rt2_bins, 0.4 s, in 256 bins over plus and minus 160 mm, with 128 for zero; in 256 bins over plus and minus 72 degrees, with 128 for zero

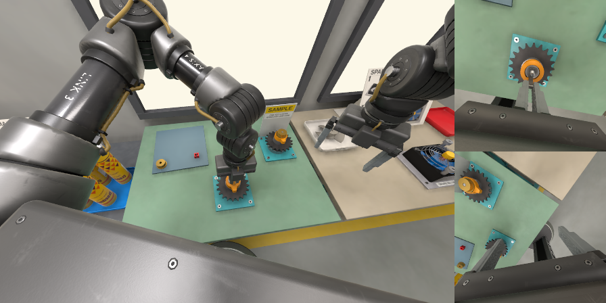R 420 -221 1106, 0 0 -100, -42 -91 0, 110. L 363 47 958, 0 0 -100, 36 -93 0, 9. Camera 122 16 1435, 59 13 -80, 22 -98 0

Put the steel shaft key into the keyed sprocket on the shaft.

0 128 128 128 128 128 128 0 128 128 112 128 128 128 255
